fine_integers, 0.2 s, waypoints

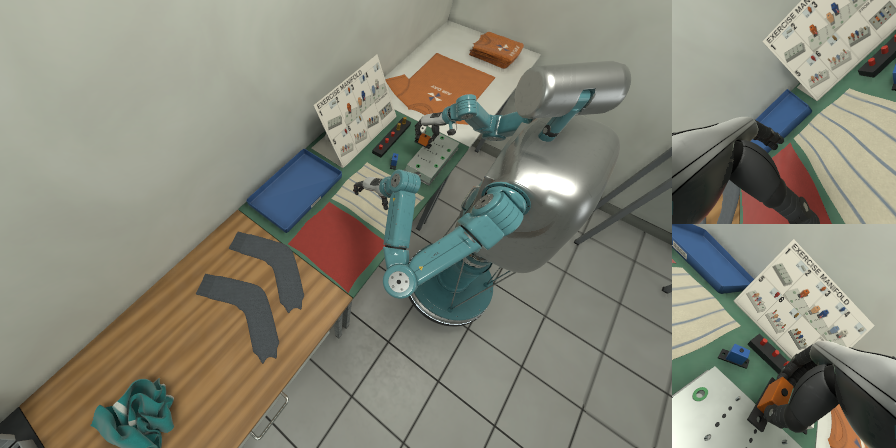R 437 -144 128, 0 0 -100, 100 3 0, 34, tips 15 21 124, 21 70 125, 4 71 125. L 425 259 158, 0 0 -100, -100 0 0, 96, tips 15 12 123, 21 -106 124, 4 -106 125. Base. Camera 141 807 1064, 31 -37 -87, -78 -62 -1
43658,-14448,12816,21841,22550,8,3391,1490,2144,12393,2060,7016,12471,374,7055,12477,42524,25919,15814,22213,-22214,-12,9600,1517,1195,12311,2120,-10563,12425,412,-10617,12530,0,0,0

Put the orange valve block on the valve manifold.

40263,-11258,10215,22323,22198,-84,1936,1796,5227,11392,2012,5078,11880,415,5990,12150,42497,25869,15889,22213,-22215,0,9600,1516,1194,12311,2121,-10562,12426,412,-10615,12531,-5,47,-9
